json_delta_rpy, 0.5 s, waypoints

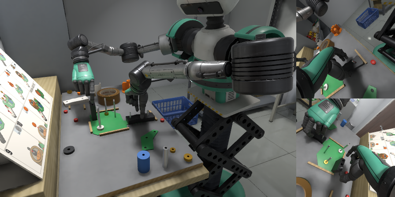R 547 -84 114, -1 -1 -100, 2 100 -1, 39, tips 15 10 118, 15 84 118, 6 44 66, -10 41 59, -22 41 52. L 373 8 61, 1 0 -100, 14 99 0, 43, tips 15 -18 124, 24 -76 125, 7 -76 126, -10 -40 66, -22 -39 60. Base. Camera 587 643 440, -33 -84 -43, -93 36 -1

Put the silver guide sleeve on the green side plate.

{"right": {"position": {"x": 0.2, "y": -0.1, "z": -0.1}, "grip": 0.48, "thumb": {"thumb_x": 1.6, "thumb_y": -6.6, "thumb_z": 3.1}, "index": {"index_x": 1.5, "index_y": 7.8, "index_z": 4.5}, "middle": {"middle_x": -0.5, "middle_y": 0.4, "middle_z": 19.3}, "ring": {"ring_x": 0.0, "ring_y": -0.3, "ring_z": 3.2}, "little": {"little_x": 0.5, "little_y": -1.4, "little_z": 4.7}}, "left": {"position": {"x": -0.1, "y": -0.1, "z": 0.0}, "thumb": {"thumb_x": -0.1, "thumb_y": 0.4, "thumb_z": 0.0}, "index": {"index_x": 0.0, "index_y": -0.1, "index_z": 0.0}, "middle": {"middle_x": 0.0, "middle_y": -0.1, "middle_z": 0.0}, "ring": {"ring_x": 0.0, "ring_y": -0.1, "ring_z": -0.2}, "little": {"little_x": 0.2, "little_y": 0.0, "little_z": 0.0}}, "base": {"forward": 0.1, "left": 0.2, "turn_left": 0.0}}
